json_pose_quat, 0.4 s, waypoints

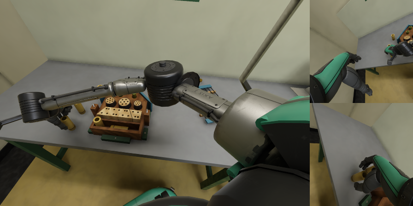R 532 143 63, 3 -3 -100, 99 10 2, 51, tips 15 14 124, 23 80 125, 6 80 126, -10 41 66, -22 40 59. L 410 331 396, 0 0 -100, -99 16 0, 96, tips 15 12 123, 21 -106 124, 4 -106 125, -13 -107 122, -28 -104 102. Base. Head -28 43. Camera 114 -39 505, 58 -34 -74, -46 -88 4
{"right": {"position": [0.532, 0.143, 0.063], "rotation": [0.021, 0.671, 0.741, -0.003], "gripper": 0.051, "thumb": [0.015, 0.014, 0.124], "index": [0.023, 0.080, 0.125], "middle": [0.006, 0.080, 0.126], "ring": [-0.010, 0.041, 0.066], "little": [-0.022, 0.040, 0.059]}, "left": {"position": [0.410, 0.331, 0.396], "rotation": [0.000, -0.647, 0.762, -0.001], "gripper": 0.096, "thumb": [0.015, 0.012, 0.123], "index": [0.021, -0.106, 0.124], "middle": [0.004, -0.106, 0.125], "ring": [-0.013, -0.107, 0.122], "little": [-0.028, -0.104, 0.102]}, "base": [0.000, 0.000, 0.000], "head": [-0.486, 0.750]}

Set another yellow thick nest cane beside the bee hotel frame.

{"right": {"position": [0.530, 0.144, 0.159], "rotation": [-0.001, 0.671, 0.741, 0.003], "gripper": 0.052, "ring": [-0.010, 0.041, 0.065], "little": [-0.021, 0.040, 0.059]}}
